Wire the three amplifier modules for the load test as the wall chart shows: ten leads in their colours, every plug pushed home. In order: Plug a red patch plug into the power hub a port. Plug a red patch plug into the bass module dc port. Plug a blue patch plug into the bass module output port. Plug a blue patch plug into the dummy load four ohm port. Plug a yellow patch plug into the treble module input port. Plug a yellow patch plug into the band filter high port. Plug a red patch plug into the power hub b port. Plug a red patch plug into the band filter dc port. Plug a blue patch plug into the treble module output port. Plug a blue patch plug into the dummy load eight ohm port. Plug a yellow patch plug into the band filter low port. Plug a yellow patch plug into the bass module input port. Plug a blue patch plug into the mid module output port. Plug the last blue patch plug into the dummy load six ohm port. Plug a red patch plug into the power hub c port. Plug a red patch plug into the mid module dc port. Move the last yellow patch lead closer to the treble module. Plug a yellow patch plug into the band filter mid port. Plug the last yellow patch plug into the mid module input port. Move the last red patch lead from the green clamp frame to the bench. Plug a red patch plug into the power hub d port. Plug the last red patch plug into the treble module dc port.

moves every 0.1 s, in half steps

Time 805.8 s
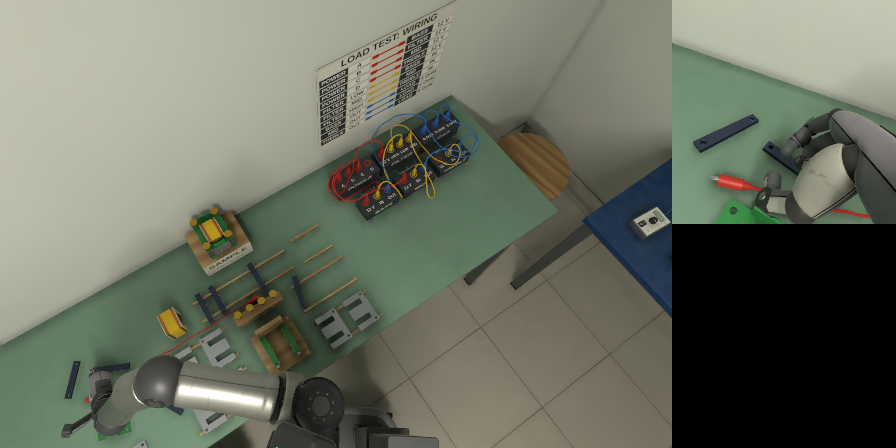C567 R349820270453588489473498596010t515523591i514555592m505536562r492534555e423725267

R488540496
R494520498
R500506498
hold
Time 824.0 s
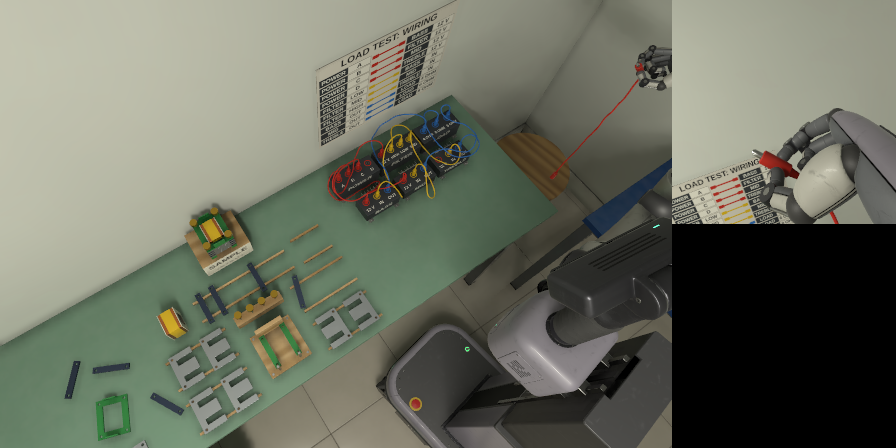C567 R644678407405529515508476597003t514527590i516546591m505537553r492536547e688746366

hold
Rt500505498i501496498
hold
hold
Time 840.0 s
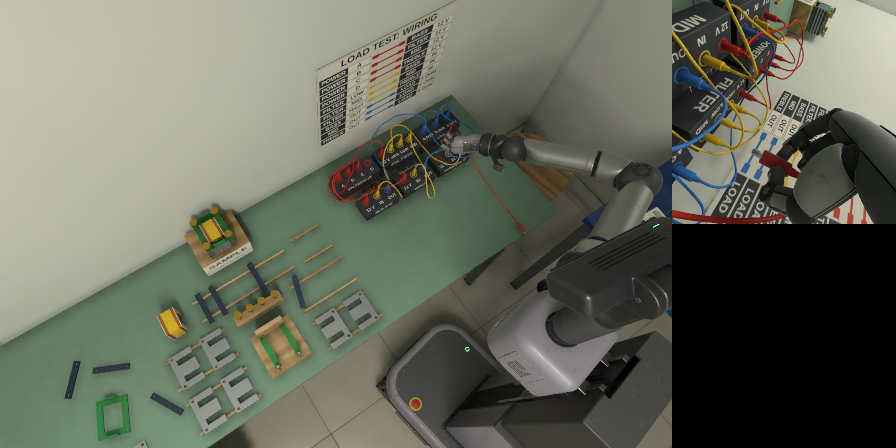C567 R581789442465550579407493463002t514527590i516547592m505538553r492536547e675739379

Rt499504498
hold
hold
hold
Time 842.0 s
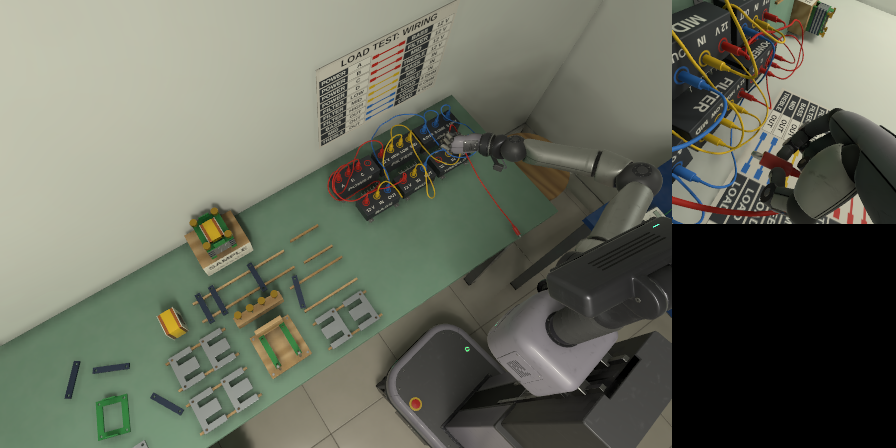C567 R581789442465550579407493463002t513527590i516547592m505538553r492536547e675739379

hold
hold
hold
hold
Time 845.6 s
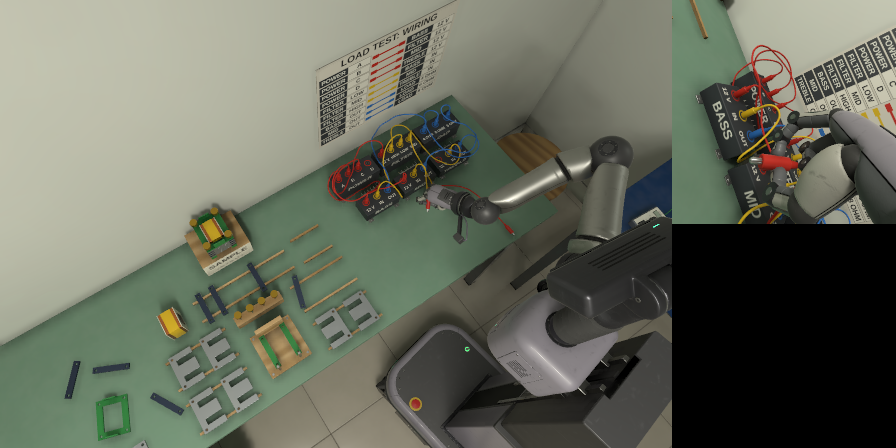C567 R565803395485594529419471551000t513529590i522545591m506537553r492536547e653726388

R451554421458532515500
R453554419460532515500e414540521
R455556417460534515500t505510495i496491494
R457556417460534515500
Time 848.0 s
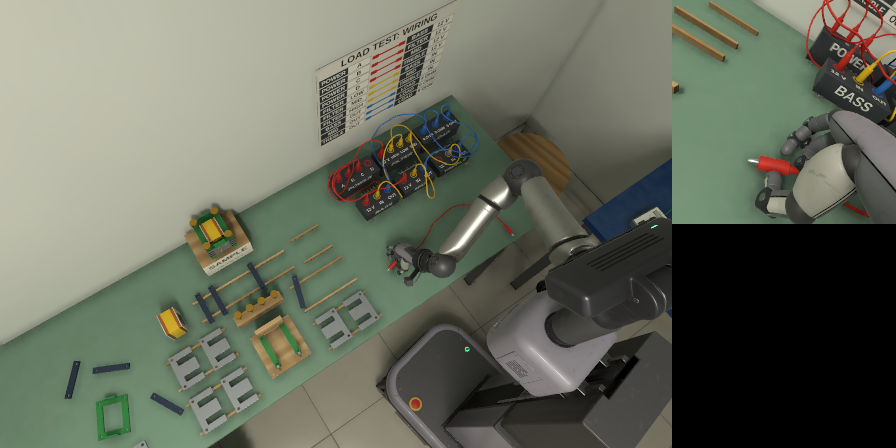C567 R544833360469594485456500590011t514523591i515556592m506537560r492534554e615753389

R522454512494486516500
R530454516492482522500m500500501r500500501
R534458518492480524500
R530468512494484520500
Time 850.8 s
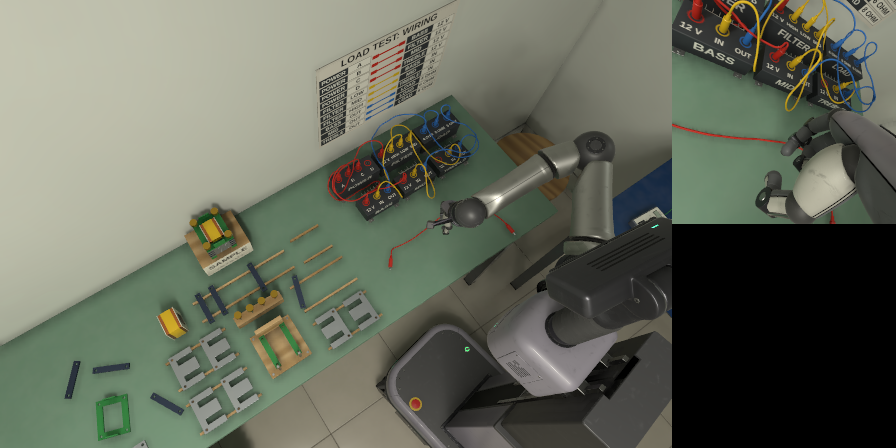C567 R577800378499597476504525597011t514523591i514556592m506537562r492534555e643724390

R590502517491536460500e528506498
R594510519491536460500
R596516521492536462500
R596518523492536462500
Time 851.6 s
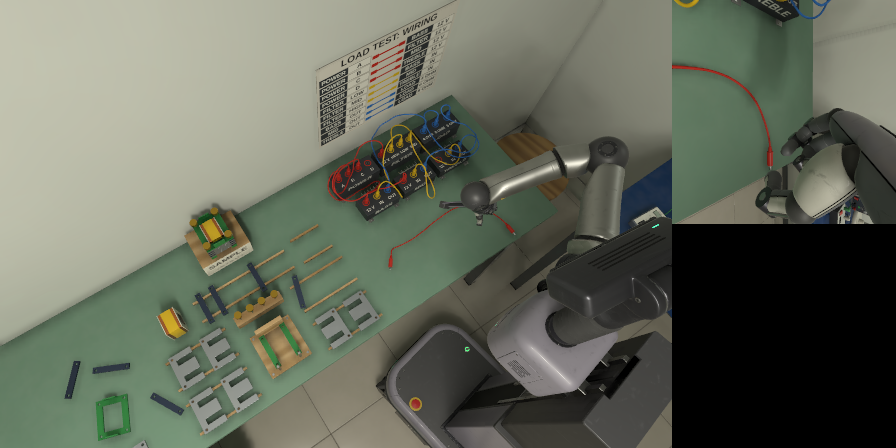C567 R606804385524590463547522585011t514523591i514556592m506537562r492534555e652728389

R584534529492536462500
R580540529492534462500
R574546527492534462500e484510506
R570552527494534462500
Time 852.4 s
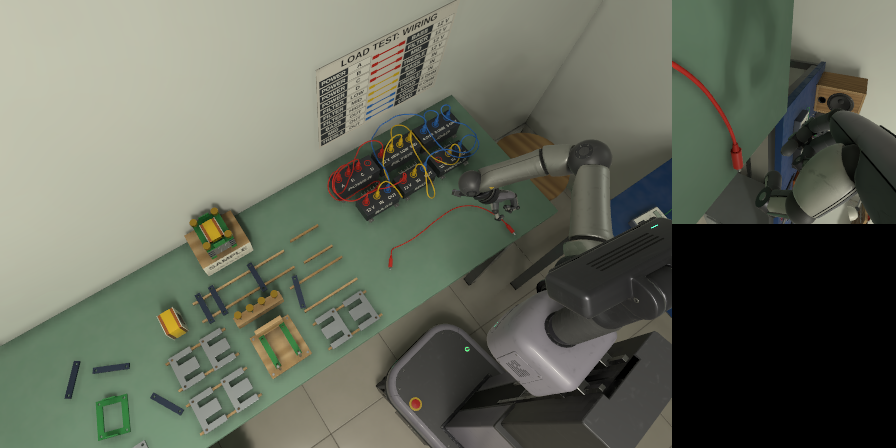C567 R629820393539572443581502558011t514523591i514556592m506537562r492534555e647734391

R524532508
hold
R504506500
hold
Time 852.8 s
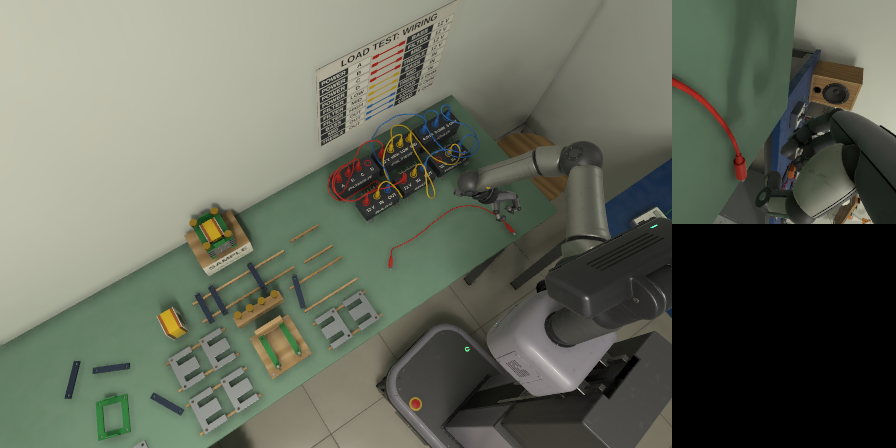C567 R632823394540569441584498554011t514523591i514556592m506537562r492534555e644737392

hold
hold
R506508490
R512520480
R518530474
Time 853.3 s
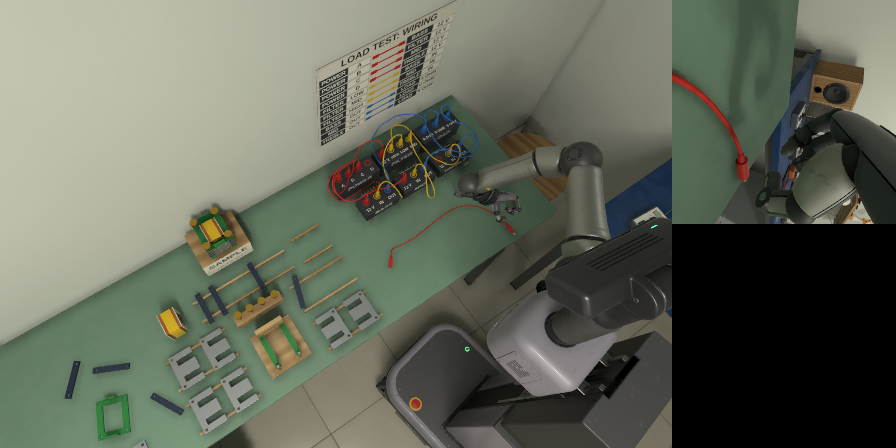C567 R632824393541569441584498555011t514523591i514556592m506537562r492534555e644738392

R518534472500502500500
R514532476
R510532482
R504528490500500500500
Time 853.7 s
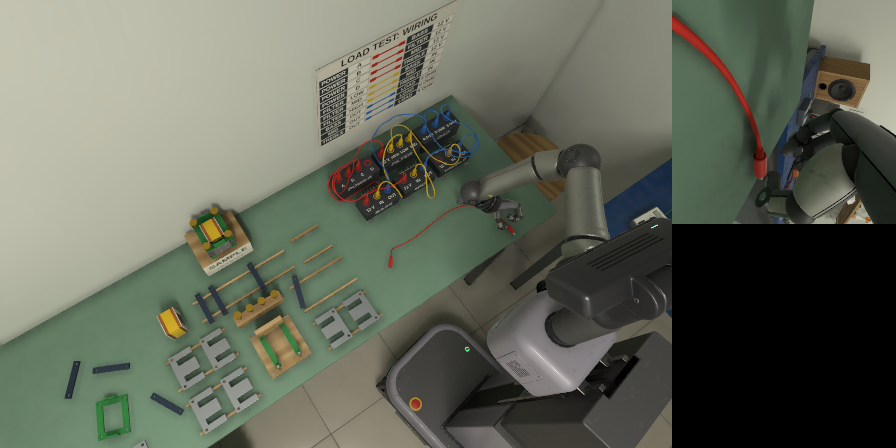C567 R635829390540569440584498554011t514523591i514556592m506537562r492534555e644740392

R502524494
R500520498
R500516498
hold
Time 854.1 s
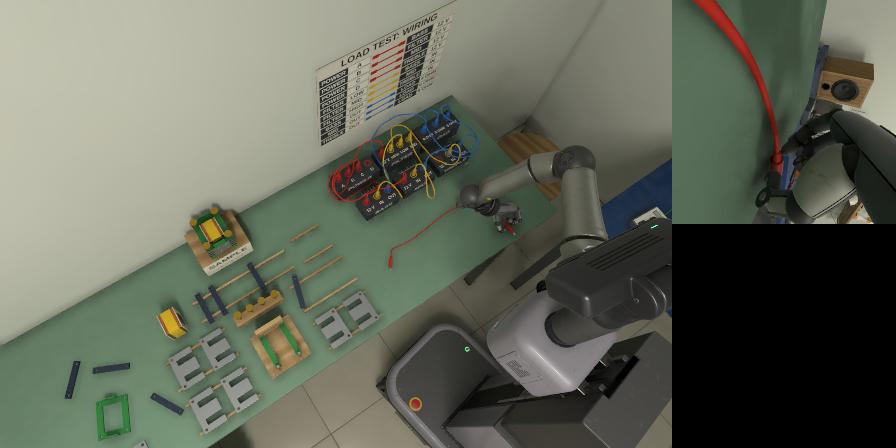C567 R635833389540569440584498554011t514523591i514556592m506537562r492534555e642742392

R498506498
hold
Rt501499500
R500502498
Rt501504500i501494500
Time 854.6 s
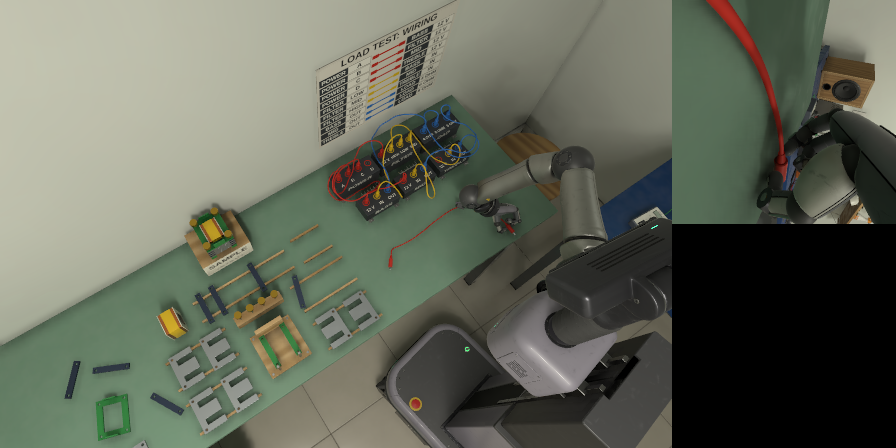C567 R635834389540569440584498554011t513524590i514556592m506537562r492534555e642743392

hold
hold
Ri501494499
hold
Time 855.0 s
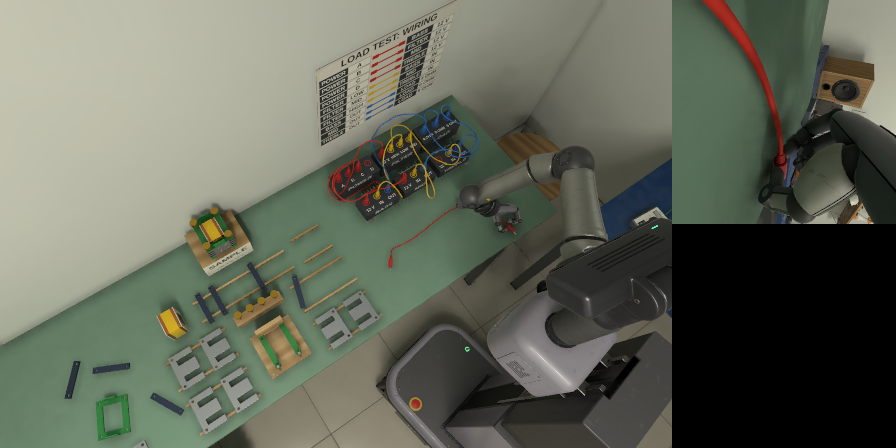C567 R635833389540569440584497554005t514527590i515552592m506537562r492534555e642743392

Rt501498500i501494499
Rt501496500i501495500
Rt500499500i500498499
Rt501505498i501495497m500500499r500500499
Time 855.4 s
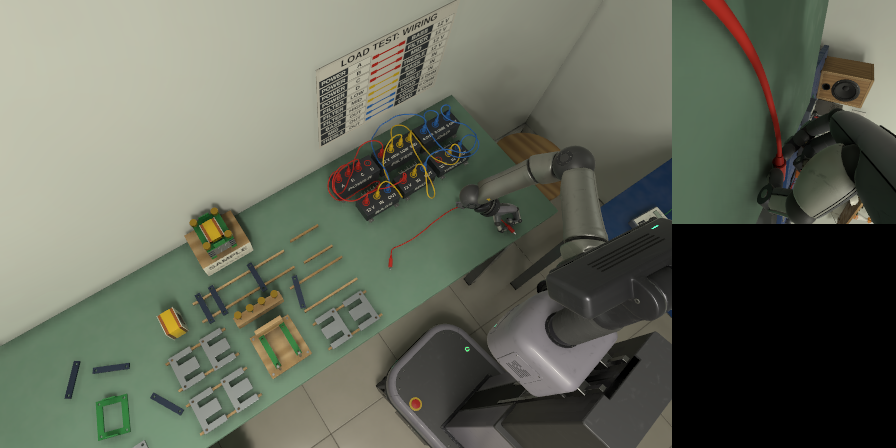C567 R636833389540569440584497554005t514525590i515549592m506537562r492534555e642743392

Rt501509497i502492496m500500497r500500497
R498498498t502509497i502492496
R498490498t501508497i501491496m500500497r500500498
R496478500i501491496m500500497r500500498
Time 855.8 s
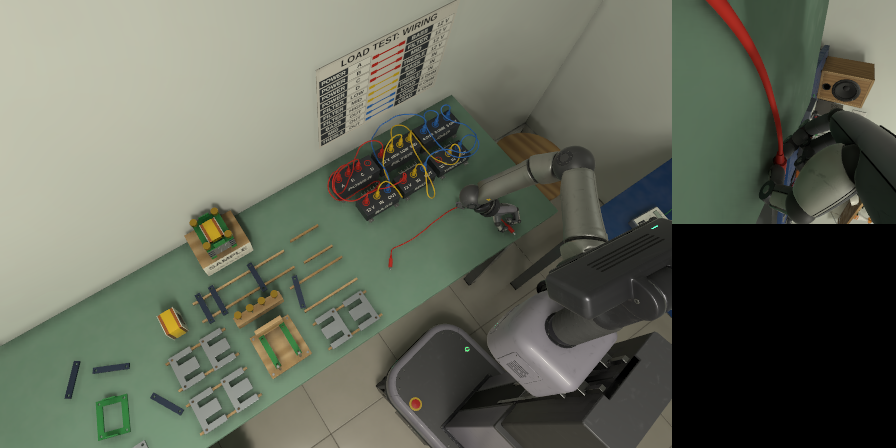C567 R635833389540570440584498554002t515528590i516548591m506537559r492534552e642743392

R490462502t500507497i501492496r500500498
R482450506t500504498i501495498m500500497r500500498
R472442510t500503498i501496498r500500498
R472448510m500500498r500500498
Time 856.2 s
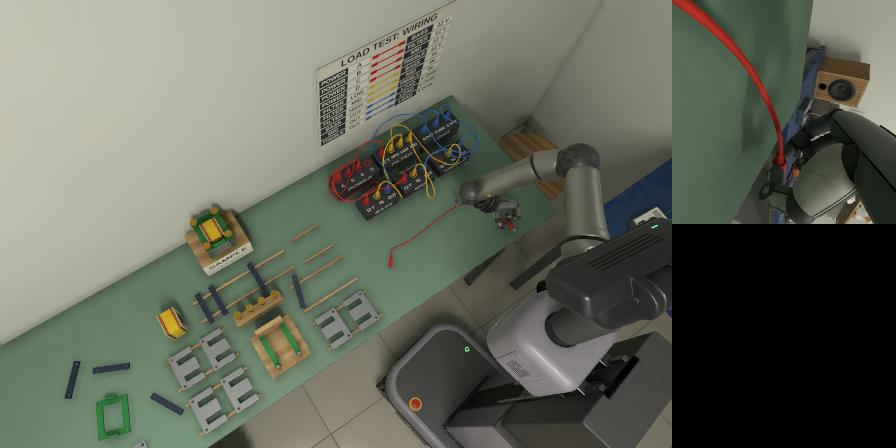C567 R633827390540570440584498554002t515528590i515548591m506537555r492534550e643739392

R480464508m500501498r500501498
hold
hold
hold
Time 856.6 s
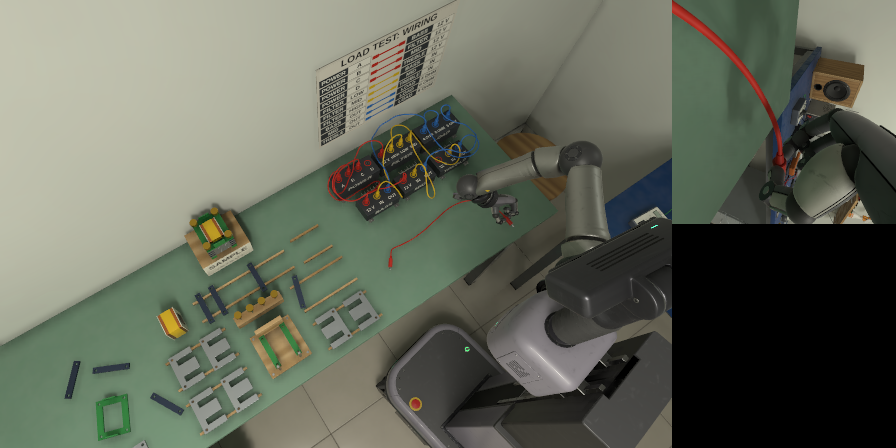C567 R631823391540569440584498554003t515528590i516548591m506538553r492535548e643737392

hold
R484486504504498504500t500505499r500501500
R468472510510496512500t501507497i501493496
R448452521518492520500r500501499
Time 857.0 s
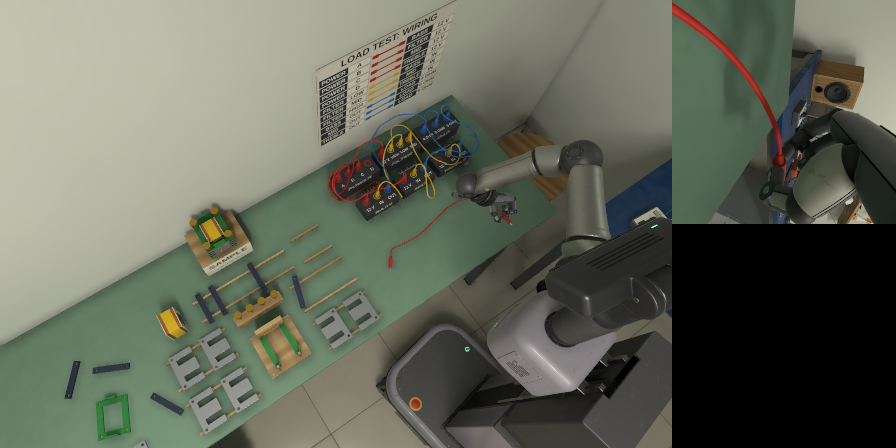C567 R628821392539572443584499555003t515528590i515548591m506538553r492536548e643736392

R434438527522490528500t501508497i502492496
R420428533526488532500
R412422535530486536500i501492496m500500499
R407422539532486538500e510464492
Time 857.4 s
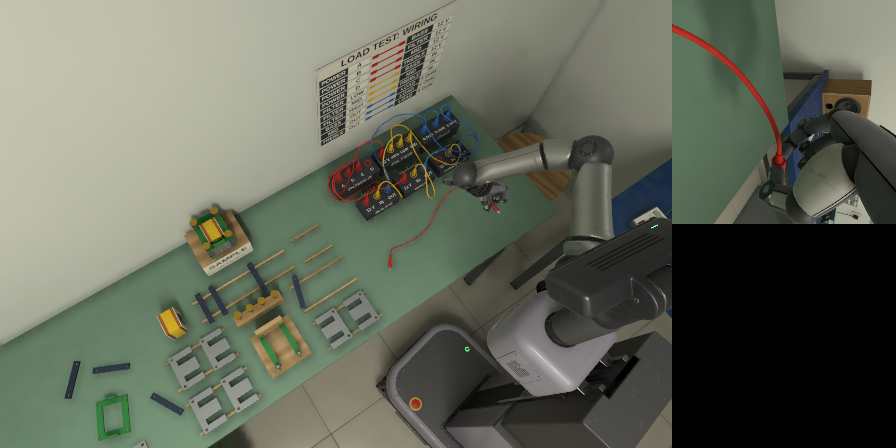C567 R616810398528585456579505561002t515528590i516548592m506538553r492536547e645730390

R403426541533486540500
R399432541533486540500
R397440543533484540500
R393448545533484540500
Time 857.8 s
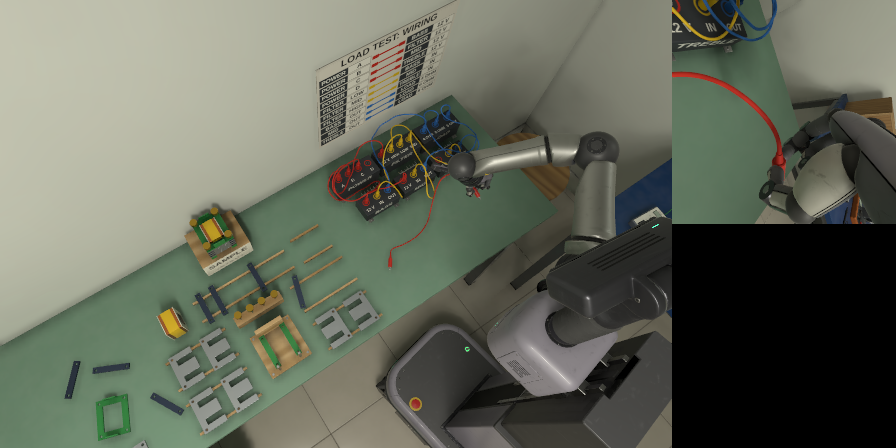C567 R600801405512596473573510568002t515528590i515548592m506538552r492536547e645725389

R391458545533484540500
R389468547533486540500
R387476547533486540500t500510495i502490494
R385484550533486540500t501512494i503489493
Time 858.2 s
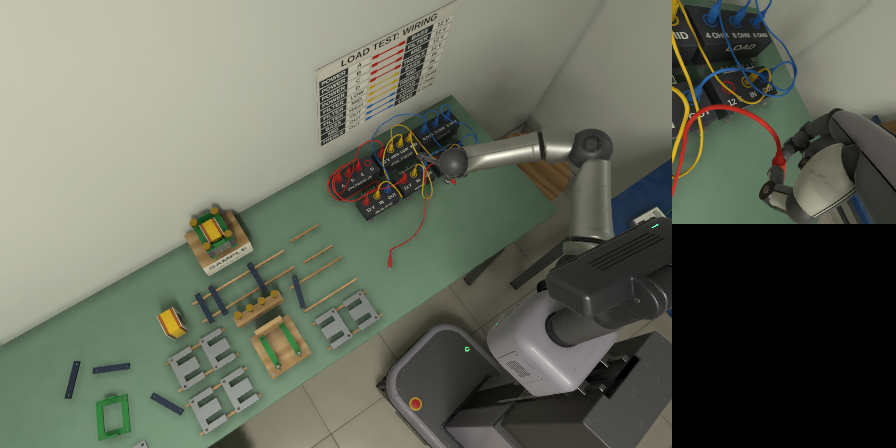C567 R582796413493599490565512575002t515528590i515548592m506538552r492536547e640722389

R381488550535484540500t501513493i503487492
R381492552535484540500t501515492i503486491
R381496552535484540500t502517490i504484489e450516505
R381496552533484540500
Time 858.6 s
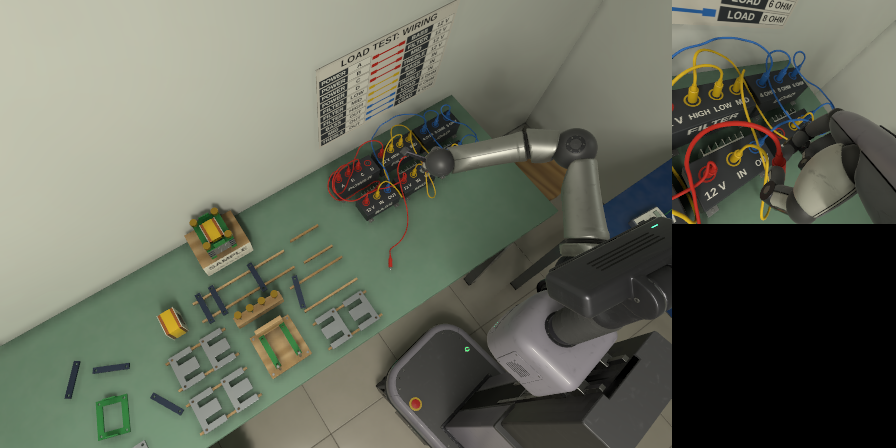C567 R565795421475597504557511582002t514528590i515548592m506538552r492536547e632722389

R383498552533486540500
R381498552533484542500
R381498552535484542500
R381504552535484542500
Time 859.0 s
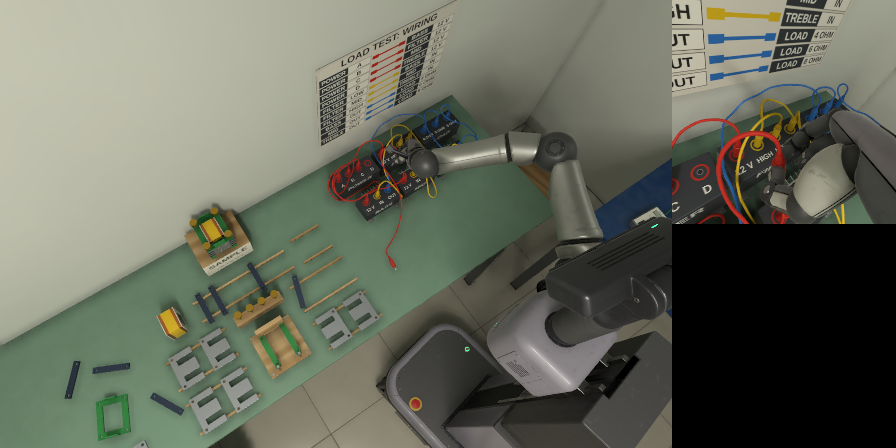C567 R543794431451585518546507588002t514528590i515548592m506538552r492536547e623726390

R385512550533486540500
R403536541528488534500
R424558531522490526500
R452570519
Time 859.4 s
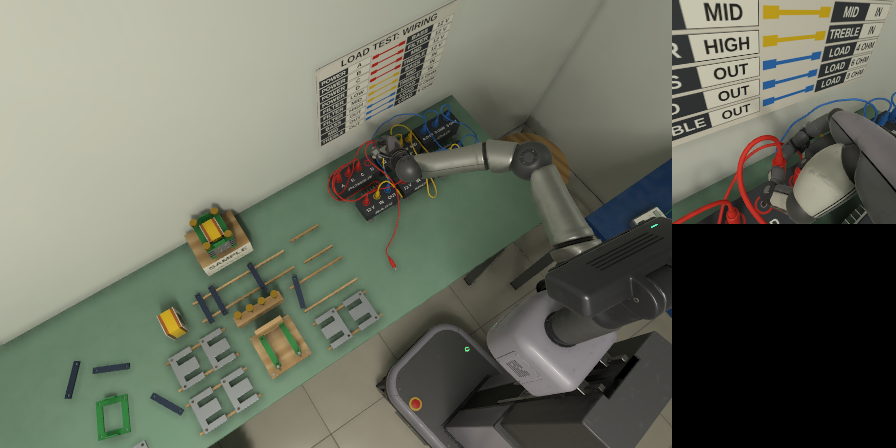C567 R529798437437574525540503591002t514528590i515548592m506538552r492536547e612733388

R474570508508496510500
R490560502
R498548498t502515491i503485490
R502530498t501511494i502489493
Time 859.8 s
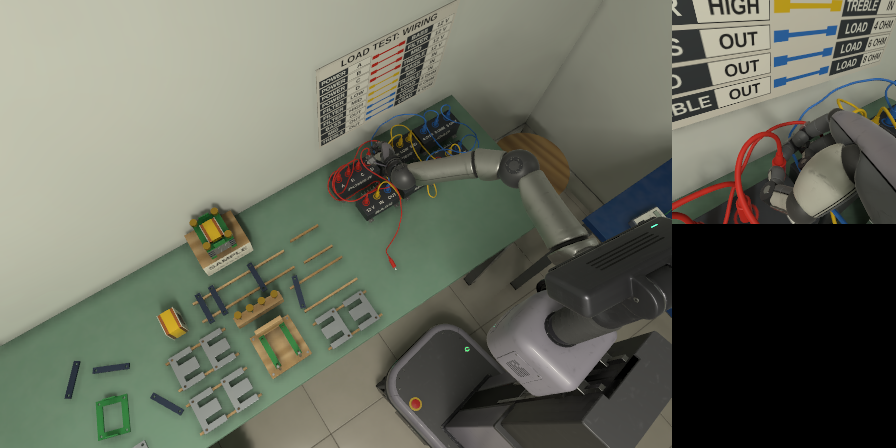C567 R525808438434570527539501592002t514528590i516548592m506538552r492536547e608741387

Rt501509496i501491495
Ri500491495
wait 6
R500496496
hold
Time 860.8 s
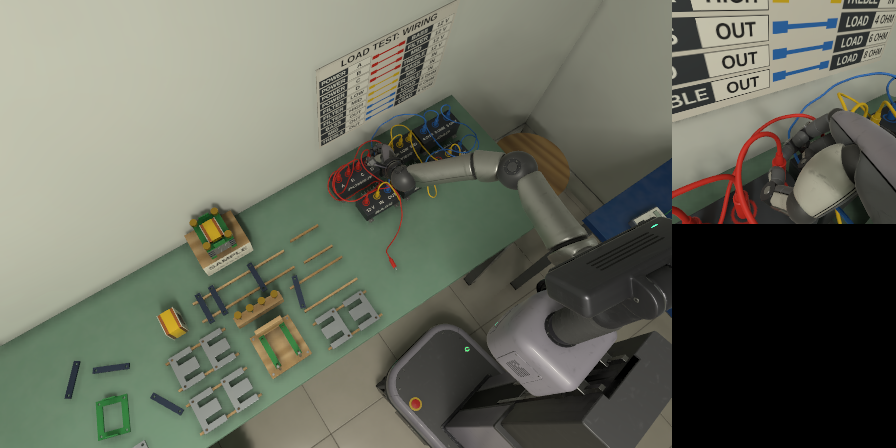C567 R525810438434570527539501592002t514528590i515548592m506538552r492536547e607742387

hold
hold
R500498498504500502500
R500500498506500502500
R500504498506500502500
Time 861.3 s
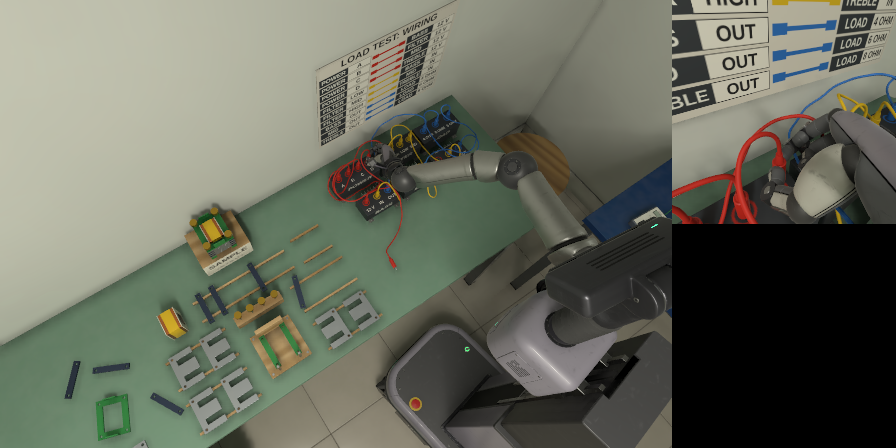C567 R526810438433569528539500592002t514528590i515548592m506538552r492536547e607742387

R500508498
R500512498
R500514498
R498514496
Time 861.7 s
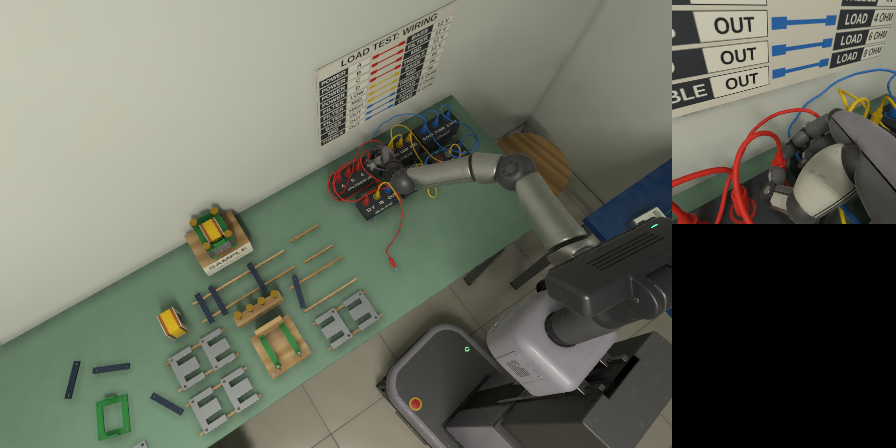C567 R526812438433568529539499592002t514528590i515548592m506538552r492536547e607743387

R498514496
R498510496
Rt501510495i502490494
Rt501512494i502489493
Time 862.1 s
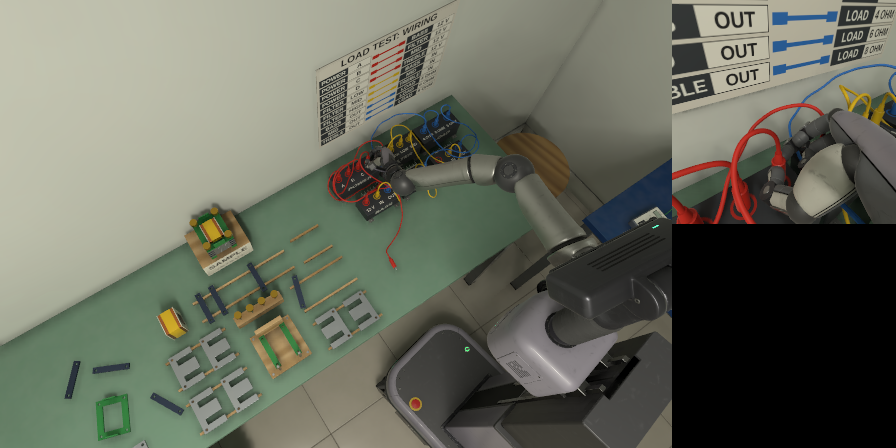C567 R525813438433568529539499592002t514528590i515548592m506538552r492536547e606744387

Rt502513493i503487492
Rt502515492i502486491
Rt502517491i501485490
Rt502518490i503483489
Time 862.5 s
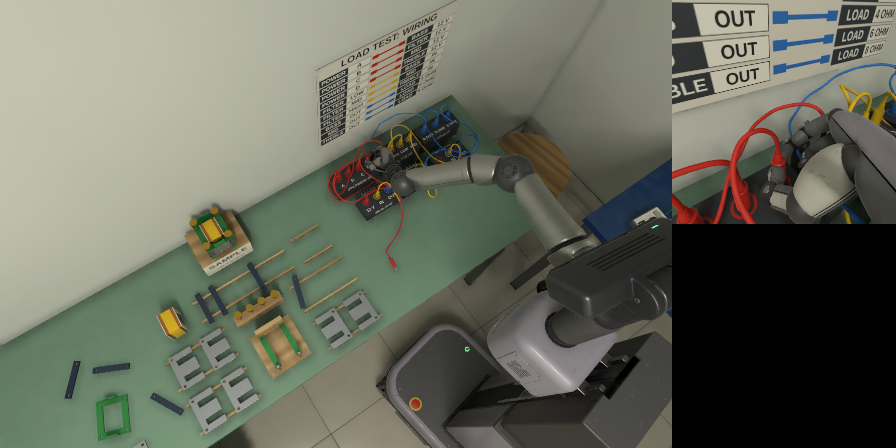C567 R525813438433568529539499592002t514528590i516547592m506538552r492536547e606745387

Ri503483488
R498508496t503519489
R496512496
R498514494
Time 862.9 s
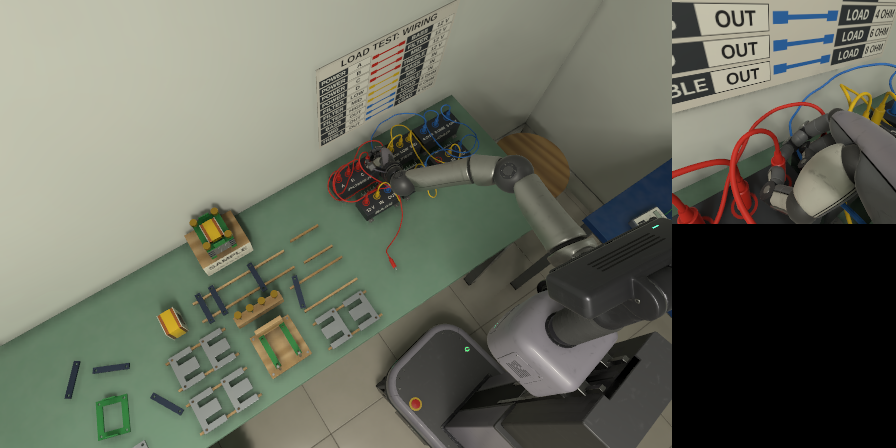C567 R525813438433568529539499592002t514528590i516547592m506538552r492536547e606745386

R500516494
R502518496
R502520498
R498520500
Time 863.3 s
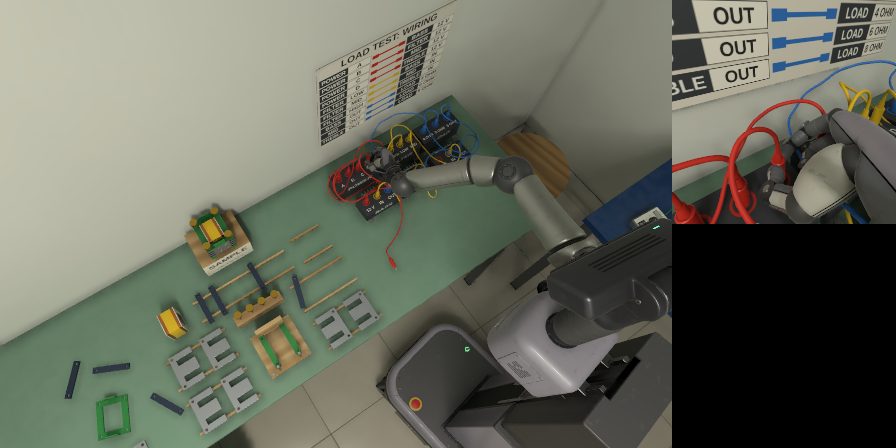C567 R525814438433568529539499592002t515528590i516547592m506538552r492536547e606745386

R494522500
R494520498
R496518496
R498516494
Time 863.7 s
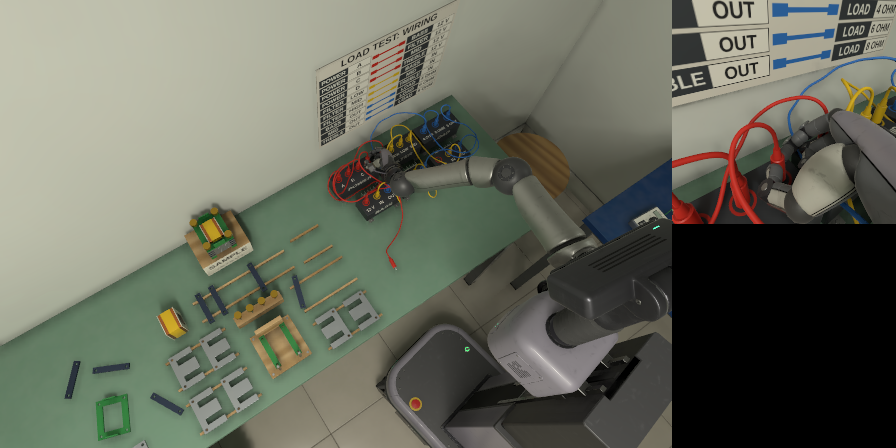C567 R525815438433568529539499592002t517528590i516547592m506538552r492536547e605746386

hold
hold
hold
R496502494
R496496494t499514493i502487492m500499502r500499502e506502502
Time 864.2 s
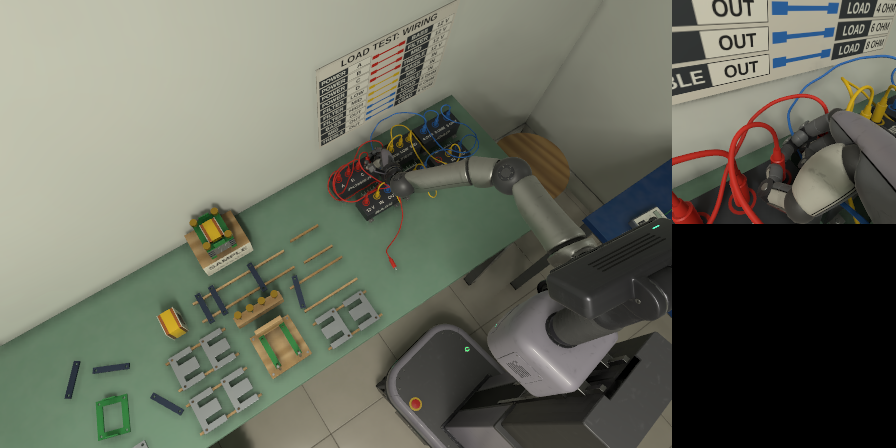C567 R525815438433568529539499592002t517528590i516548592m506538552r492536547e605746386

R496494494t498504497i500498497m500498506r500498505
R498492496t498497500i499505500m500500507r500499505
R498492496t499496500i499506499m500501506r500499505
R500490498t499495501i499506500m500500505r500499504
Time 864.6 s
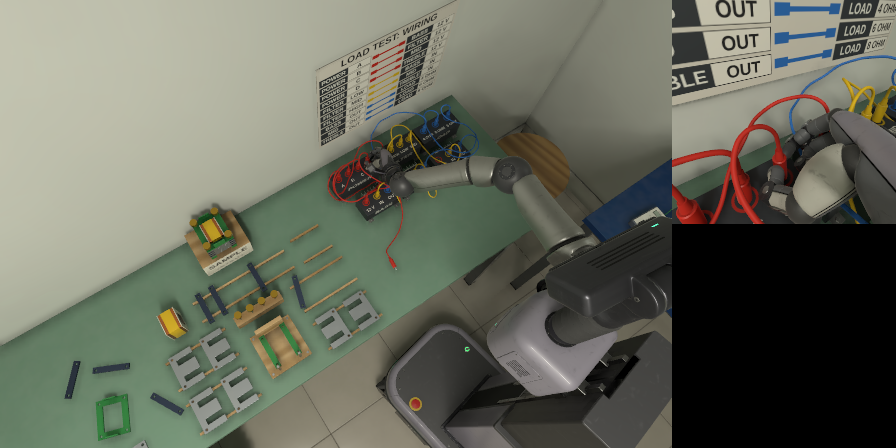C567 R525815438433569529539499592004t515528590i515551592m506537559r492534552e606746386

R500488500t500498500i500503500
R502486502i500501500
Ri500499500
hold
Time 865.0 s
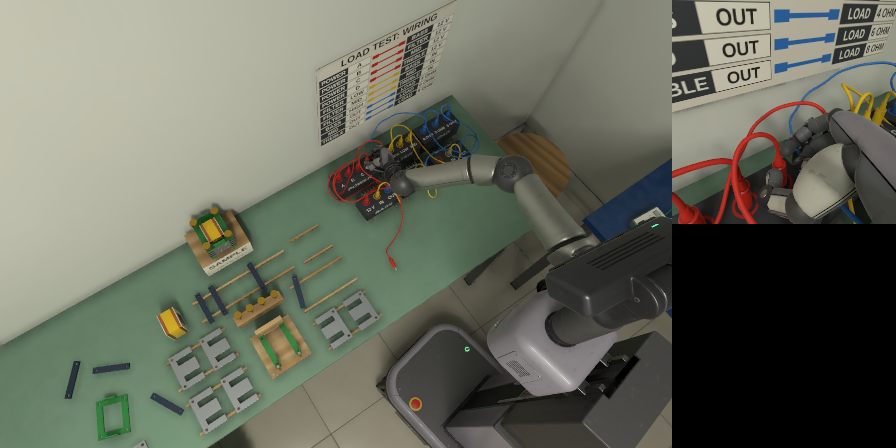C567 R525813438433568529539499592008t515525590i515555591m506536563r492533555e606745387

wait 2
R498498496
R496500496t500503500i500496500
Rt500504500
R496500496i501495500
